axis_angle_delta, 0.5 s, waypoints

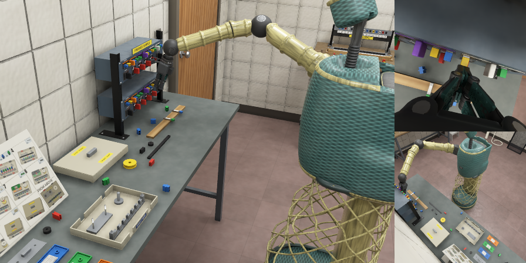R 993 -240 1046, 31 1 -95, 2 -100 0, 0. Base. Camera 82 1638 1851, 30 -83 -46, -93 -36 4

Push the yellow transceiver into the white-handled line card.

position: -0.4 0.0 -0.2; rotation: 0.05 -1.00 0.01 2.2
base: 0.1 0.0 0.1
